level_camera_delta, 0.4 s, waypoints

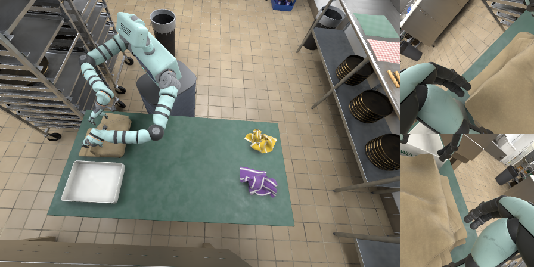R -565 1027 559, -6 100 -4, -80 -7 -60, 65, tips 12 0 104, 18 78 105, 3 78 105. L -562 1031 390, 0 100 1, 100 0 -1, 60, tips 12 -3 104, 18 -76 105, 3 -76 105. Base. Camera 1147, 6 90 43, 100 -7 0

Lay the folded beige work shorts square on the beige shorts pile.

R503524493503511495501t500500500i500500500m500501500 L493520490499501500499t500500500i500500500m500501500 B500500500
